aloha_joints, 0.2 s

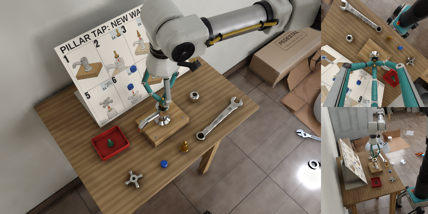R joints 77 36 -86 113 79 -91 -24, 523 -84 990, 0 0 -100, -18 98 0, 3, tips 0 -8 199, 7 4 199, -7 4 199. Torso joints 468. Base. Camera 177 175 1633, 43 -31 -85, -59 -81 0
[1.345, 0.631, -1.500, 1.973, 1.376, -1.586, -0.422, 0.02, 0.000, -0.008, 0.199, 0.007, 0.004, 0.199, -0.007, 0.004, 0.199, 0.468, 0.000, 0.000, 0.000]

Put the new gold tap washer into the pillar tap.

[1.330, 0.629, -1.509, 1.968, 1.358, -1.573, -0.423, 0.00, 0.000, -0.001, 0.196, -0.002, -0.001, 0.195, 0.002, -0.002, 0.195, 0.468, 0.000, 0.000, 0.000]
